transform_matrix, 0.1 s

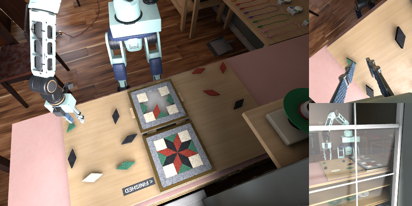R 506 -327 73, 0 0 -100, 18 98 0, 44. Base. Camera 960 16 870, -51 5 -86, 16 99 -4
matrix: -0.983 0.184 -0.001 0.506 0.184 0.983 0.002 -0.327 0.002 0.002 -1.000 0.073; gripper: 0.044
base: 0.000 0.000 0.000

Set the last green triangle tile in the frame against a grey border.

matrix: -0.975 0.221 -0.002 0.510 0.221 0.975 -0.001 -0.360 0.002 -0.002 -1.000 0.066
